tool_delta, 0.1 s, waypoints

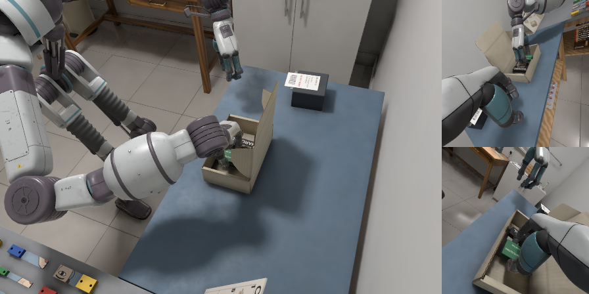R -41 829 639, 8 100 -1, 37 -2 93, 40, tips 22 26 153, 30 86 154, 6 87 154. L -37 747 941, 0 100 0, -39 0 92, 37, tips 22 -29 153, 30 -87 155, 6 -87 154. Base. Camera 881, -6 78 63, 100 8 0

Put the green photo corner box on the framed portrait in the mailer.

R501500512500500500486t501511498i500494499m500496499 L500499500500500500501t500500500i500500500m501500500 B500500500
